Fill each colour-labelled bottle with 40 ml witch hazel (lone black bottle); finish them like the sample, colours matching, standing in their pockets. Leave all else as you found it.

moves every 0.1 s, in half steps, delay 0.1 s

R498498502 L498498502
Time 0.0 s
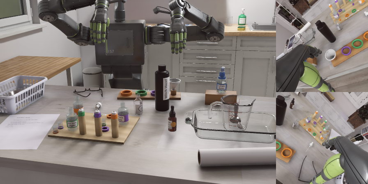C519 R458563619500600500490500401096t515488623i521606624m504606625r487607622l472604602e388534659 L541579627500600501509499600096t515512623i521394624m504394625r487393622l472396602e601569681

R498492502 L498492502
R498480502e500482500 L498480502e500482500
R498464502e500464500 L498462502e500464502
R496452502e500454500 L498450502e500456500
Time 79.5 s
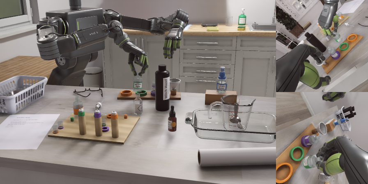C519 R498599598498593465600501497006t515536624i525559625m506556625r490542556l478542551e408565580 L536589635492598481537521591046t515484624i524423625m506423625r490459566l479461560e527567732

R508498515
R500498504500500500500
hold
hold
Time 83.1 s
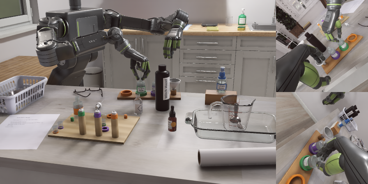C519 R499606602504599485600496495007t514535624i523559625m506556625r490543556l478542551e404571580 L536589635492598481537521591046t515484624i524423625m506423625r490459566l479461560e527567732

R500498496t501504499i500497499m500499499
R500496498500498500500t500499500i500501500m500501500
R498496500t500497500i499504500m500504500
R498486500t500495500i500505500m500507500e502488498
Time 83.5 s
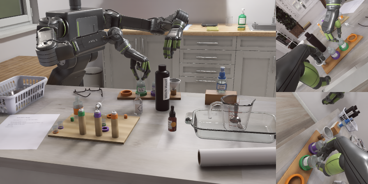C519 R499606602504599485600496496010t514534624i524560625m506557625r490543556l478542551e404571580 L536589635492598481537521591046t515484624i524423625m506423625r490459566l479461560e527567732

R496474500t500487500i500512500m500515500r500500503l500499501
R489464493t500490500i500510500r500498506l501498505
R478462483i500506500m501507500r500496505l500498504
R471468475502502500500t501499500r500498505l501498506
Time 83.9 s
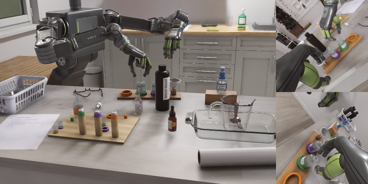C519 R498602601504599485600496496031t514524624i524570625m506570625r490543559l478541552e403568580 L536589635492598481537521591046t515484624i524423625m506423625r490459566l479461560e527567732

R466476470504504501500m500499501r500501503
R452478453504504501500r500501503l501500504
R436474439504506501500r500500502l500500502
R427478434504506501500
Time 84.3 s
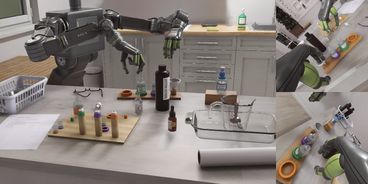C519 R489595591503599488600496493033t515523624i524571625m506571626r490541564l479539559e394566578 L536589635492598481537521591046t515484624i524423625m506423625r490459566l479461560e527567732

R425482433504506501500r500499501
R423488431506506501500
R423492429506506501500e418482508
R425496429504506501500
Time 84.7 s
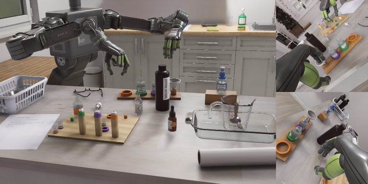C519 R472592576502600492599497489033t515523624i524571625m506571626r490540566l479539559e376563578 L536589635492598481537521591046t515484624i524423625m506423625r490459566l479461560e527567732

R425500429504506501500
R425506431504506501500
R427508432504506501500
R427512434504506501500
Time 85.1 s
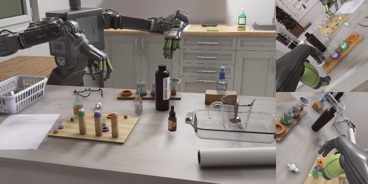C519 R457593562501600495599498485033t515523624i524571625m506571626r490540566l479539559e360560581 L536589634492598481537521591046t515484624i524423625m506423625r490459566l479461560e527567732

R427514434504506501500
R434514440504506501500
R444514450504504501500
R459510465
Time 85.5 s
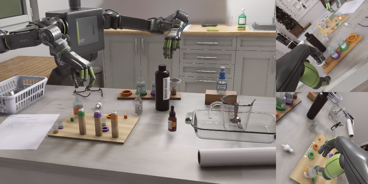C519 R442596548500600498598499480033t515523624i524571625m506571626r490540566l479539559e351559584 L536589634492598481537521591046t515484624i524423625m506423625r490459566l479461560e527567732

R475506479502502500500
R489500493
hold
hold
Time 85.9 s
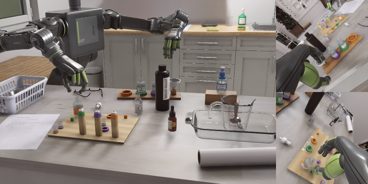C519 R435598542500600500598500479033t515523624i524571625m506571626r490540566l479539559e349558586 L536589634492598481537521591046t515484624i524423625m506423625r490459566l479461560e527567732

R500498502
hold
R500502504
R501508506
R503520508
R503532508
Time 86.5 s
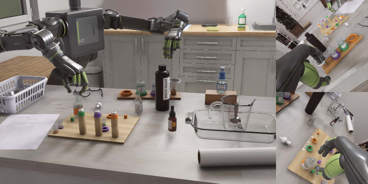C519 R436599542500600500598500479033t515523624i524571625m506571626r490540566l479539559e349558586 L536589634492598481537521591046t515484624i524423625m506423625r490459566l479461560e527567732

R503532508
R501526506
R500514504
hold
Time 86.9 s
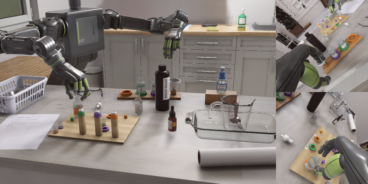C519 R436606543500600500598500479033t515523624i524571625m506571626r490540566l479539559e349559586 L536589634492598481537521591046t515484624i524423625m506423625r490459566l479461560e527567732

hold
hold
Rt500504501i500495500m500494500
hold
R498496502500498502500t500504500i500495500m501494499
